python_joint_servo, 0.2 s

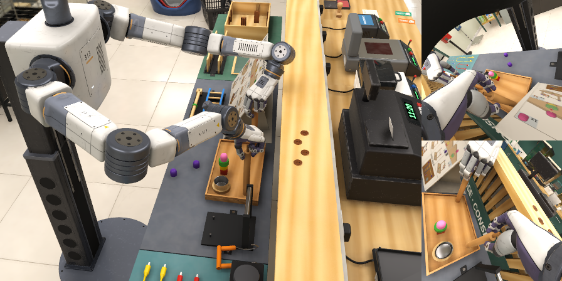R joints 85 35 -100 94 70 -43 25, 602 -65 1000, 0 0 -100, 74 67 0, 19, tips 15 30 125, 24 63 126, 7 64 126, -10 40 66, -21 39 59. L joints 68 18 -52 43 89 -108 -108, 611 166 999, 1 0 -100, 67 75 1, 30, tips 15 -24 124, 23 -69 125, 7 -69 125, -10 -40 66, -21 -39 59. Torso joints 792. Camera 659 -1074 1887, -13 76 -64, 99 15 -2
right.servo_j([1.483, 0.616, -1.740, 1.636, 1.218, -0.748, 0.437])
right.gripper.move(0.019)
right.move_thumb(0.015, 0.030, 0.125)
right.move_index(0.024, 0.063, 0.126)
right.move_middle(0.007, 0.064, 0.126)
right.move_ring(-0.010, 0.040, 0.066)
right.move_little(-0.021, 0.039, 0.059)
left.servo_j([1.193, 0.309, -0.912, 0.757, 1.547, -1.879, -1.879])
left.gripper.move(0.030)
left.move_thumb(0.015, -0.024, 0.124)
left.move_index(0.023, -0.069, 0.125)
left.move_middle(0.007, -0.069, 0.125)
left.move_ring(-0.010, -0.040, 0.066)
left.move_little(-0.021, -0.039, 0.059)
torso.move(0.792)

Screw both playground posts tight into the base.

right.servo_j([1.484, 0.615, -1.741, 1.634, 1.221, -0.751, 0.434])
right.gripper.move(0.002)
right.move_thumb(0.015, 0.036, 0.124)
right.move_index(0.023, 0.060, 0.125)
right.move_middle(0.007, 0.061, 0.125)
left.servo_j([1.193, 0.309, -0.912, 0.758, 1.547, -1.879, -1.877])
left.gripper.move(0.031)
left.move_middle(0.006, -0.070, 0.125)
